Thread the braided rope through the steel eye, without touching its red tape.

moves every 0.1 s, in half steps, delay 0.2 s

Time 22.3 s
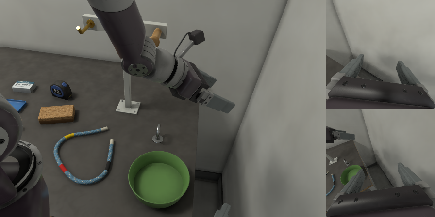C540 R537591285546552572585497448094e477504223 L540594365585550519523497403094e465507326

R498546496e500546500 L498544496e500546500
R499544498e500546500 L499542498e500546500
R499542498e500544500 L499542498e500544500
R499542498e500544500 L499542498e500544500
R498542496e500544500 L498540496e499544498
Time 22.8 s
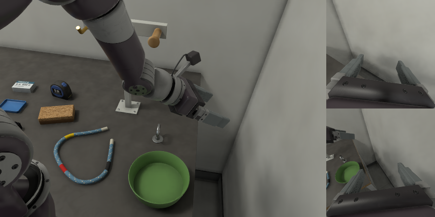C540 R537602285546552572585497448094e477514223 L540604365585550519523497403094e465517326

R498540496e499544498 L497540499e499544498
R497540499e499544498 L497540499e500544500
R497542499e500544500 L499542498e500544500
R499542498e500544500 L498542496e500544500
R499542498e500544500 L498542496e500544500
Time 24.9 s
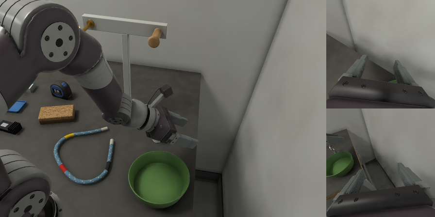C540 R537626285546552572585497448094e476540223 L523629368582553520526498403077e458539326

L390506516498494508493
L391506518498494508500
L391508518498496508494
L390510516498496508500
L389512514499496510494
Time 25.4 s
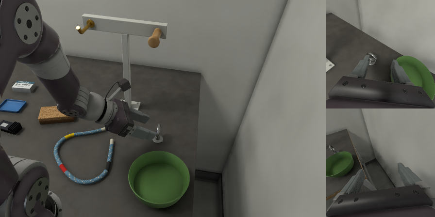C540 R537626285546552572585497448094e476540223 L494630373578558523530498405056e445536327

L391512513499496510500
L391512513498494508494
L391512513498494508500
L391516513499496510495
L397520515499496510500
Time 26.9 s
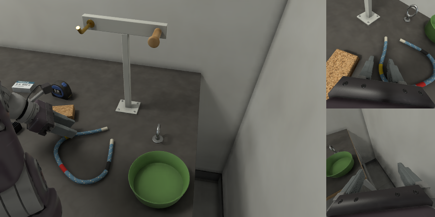C540 R537626285546552572585497448094e476540223 L436647384566571527538500407039e415546339

hold
L502500499500502500497
L505504497500504500500
L507508496500506500500
L507508496500506500496
L505508497500504500500
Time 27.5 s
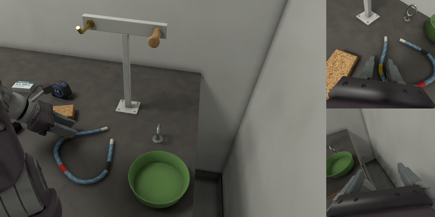C540 R537626285546552572585496448094e476540223 L436647384566571526536500407036e415547340

L501510497
L501510497
L501510497500500500496
L502510499
L502510499
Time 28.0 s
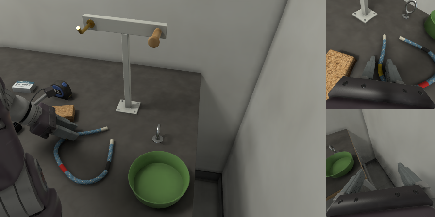C540 R537626285546552572585496448094e476540223 L437650384567571524534500406032e414548341

L502498499
hold
hold
hold
hold
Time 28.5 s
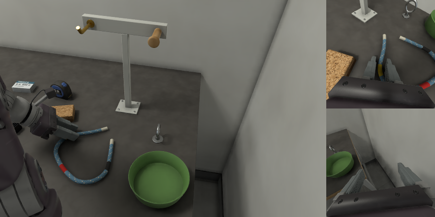C540 R537626285546552572585496448094e476540223 L437651384567571524534500406028e414549342

L499498498
hold
hold
L501498497500500500472
hold
hold
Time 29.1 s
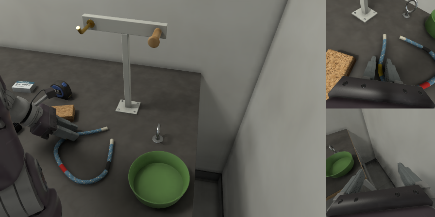C540 R537626285546552572585496448094e476540223 L437651384567571524534500406019e414549342

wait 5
L499496498
hold
L501496497
hold
hold
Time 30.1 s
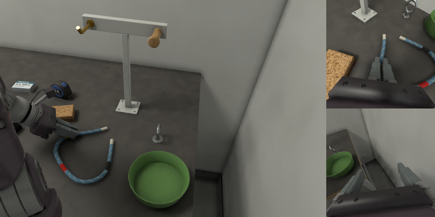C540 R537626285546552572585496448094e476540223 L437650383567571524534500406010e414549342

L504486500500502500500
L509472500500504500500
L518462499500508500500
L528456501500510500500
L540460503500516500500
L553468505502522499500
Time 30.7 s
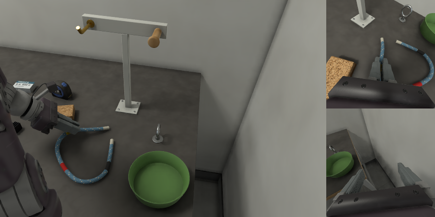C540 R537626285546552572585496448094e476540223 L440645384567571521530500405010e417545340

L566480505501526497500
L575488507501530497500
L576492506500530500500
L574494506500528500500
L566496505502524499500
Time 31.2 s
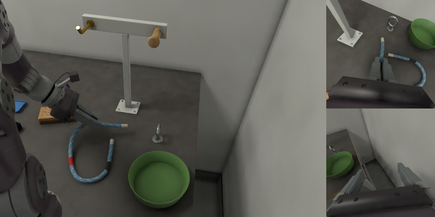C540 R537626285546552572585496448094e476540223 L456639385570571505508500400010e426542342

L560498502501518497500
L546498500502512499500
L530500497502506499500
L514500497
hold
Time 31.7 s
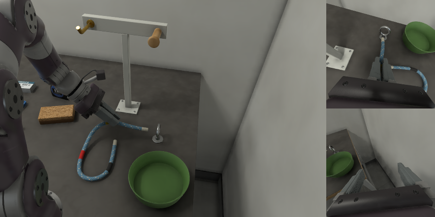C540 R537626285546552572585497448094e476540223 L471638386570571493491500400010e434543347

hold
L500498500500502500500
hold
L503496496500500500500
L508492493
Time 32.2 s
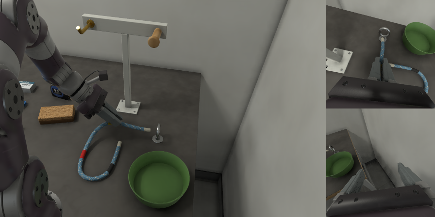C540 R537626285546552572585497448094e476540223 L473639386570571493490500401010e435544348

L517490493
L525492491
L532496492
L538502495
L540504499
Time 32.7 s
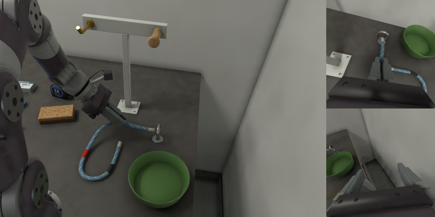C540 R537626285546552572585497448094e476540223 L478637385570571493490500401010e438542346

L540506499
L539508497
L539508497
L538508495
L538510495
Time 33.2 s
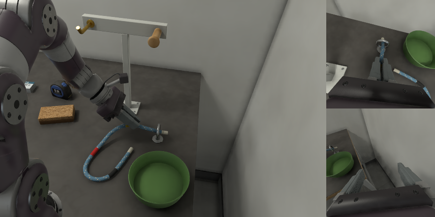C540 R537626285546552572585497448094e476540223 L489640384570571493490500401010e444544347

L534508495
L528506496
L517502498
L508500498
hold
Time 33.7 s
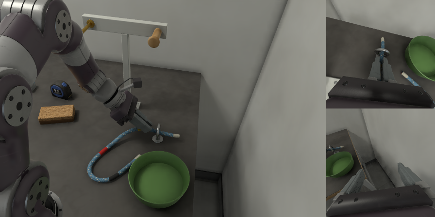C540 R537626285546552572585497448094e476540223 L497642384570571493490500401010e449545348

hold
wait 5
L496498497500500500519
hold
hold
hold
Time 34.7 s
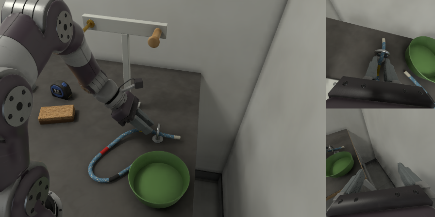C540 R537626285546552572585497448094e476540223 L497642384570571493490500401029e449546348

L499490498503500501500
L497478499505500502500
L496464497508500502506
L498454496512500505500
L503454494515500508500
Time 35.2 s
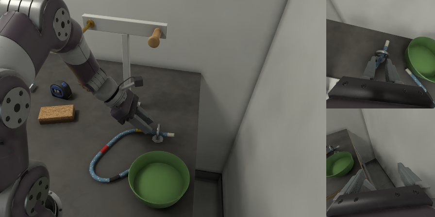C540 R537626285546552572585497448094e476540223 L497638384569572496490503401035e448542345

L515462490519500510503
L530476484525500512500
L543490479529500512500
L549502478532500512500
L550510480530500513500
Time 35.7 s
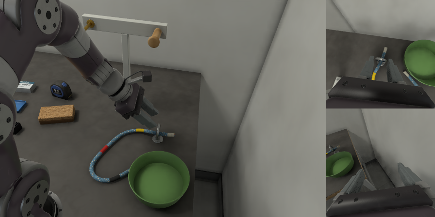C540 R537626285546552572585497448094e476540223 L501631381564577509490520402038e450535334

L542514482527500513500
L534512486523500508500
L522508490515500506500
hold
hold
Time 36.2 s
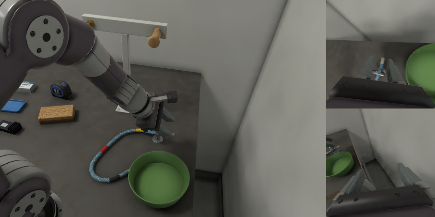C540 R537626285546552572585497448094e476540223 L513634377555579528486542410038e455537322

L499498498
hold
L499504498
L497514499
L496524502
L495532503502500499500
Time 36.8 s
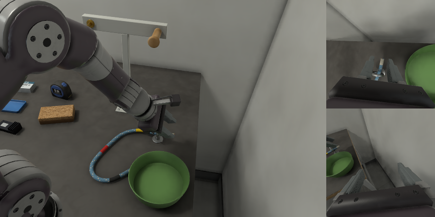C540 R537626285546552572585497448094e476540223 L513636377555579528486542410038e456539323

L498534505502500499497
L501530506
L504524507
L504518507
L502510504
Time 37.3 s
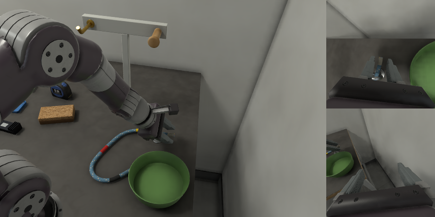C540 R537626285546552572585497448094e476540223 L513644379555578528486542410035e457545325

L500504500
hold
hold
L499496498500500500465
hold
hold
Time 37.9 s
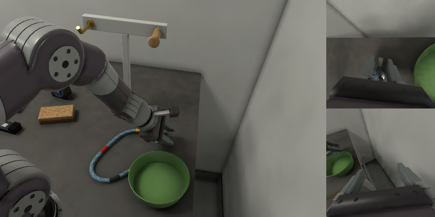C540 R537626285546552572585497448094e476540223 L514646380555578529486542410035e458548326

hold
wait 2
L510498493498508501500
L522498486496518502500
L536500478493526504500
L544500472491530505500
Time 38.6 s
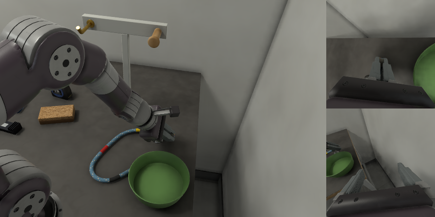C540 R537626285546552572585497448094e476540223 L515646379556579527484542411010e458547327

L545500466488534504500
L543500461488536504500
L540500456488538504500
L539502454489536506500
L533504455491532505500
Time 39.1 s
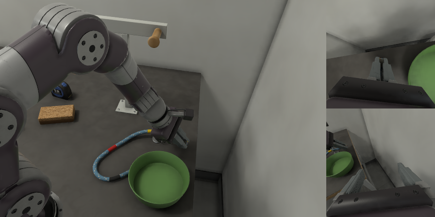C540 R537626285546552572585497448094e476540223 L526647372556583504458533416010e467545335

L528506460492528502500
L520506469494522501500
L513506477494514501500
L505502488497508499500
L500500496
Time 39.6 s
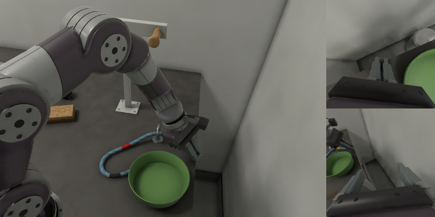C540 R537626285546552572585497448094e476540223 L534649361551584483435525428010e474547338

L499498498500500500500
hold
hold
L497498499500500500518
hold
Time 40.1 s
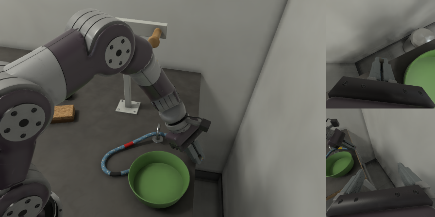C540 R537626285546552572585497448094e476540223 L535649360550584480432524430010e476548339

hold
hold
L498494496
L494482497
L489468497502500499503
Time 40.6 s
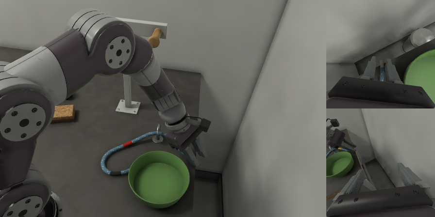C540 R537626285546552572585497448094e476540223 L535649360550584480432523430028e475548339

L482450492
L475438487500500500504
L470430482
L468430479
L472440479
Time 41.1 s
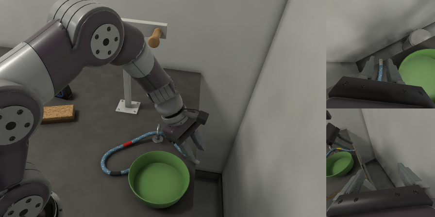C540 R537626285546552572585497448094e476540223 L531638358551584481433524430035e469538333

L477454483
L487472489
L495488496498500501503
hold
hold
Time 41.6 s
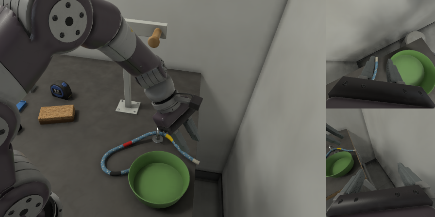C540 R537626285546552572585497448094e476540223 L525627355551584481433524430035e463532327

hold
hold
hold
hold
hold
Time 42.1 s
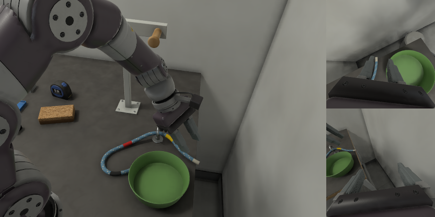C540 R537626285546552572585497448094e476540223 L525627355550584480433524430038e463532327

hold
hold
hold
hold
hold
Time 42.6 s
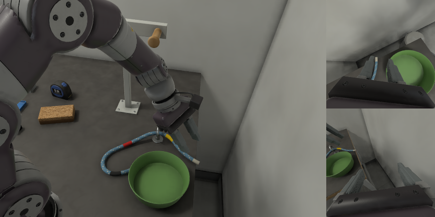C540 R537626285546552572585497448094e476540223 L525627355550584480433523430038e463532327

done
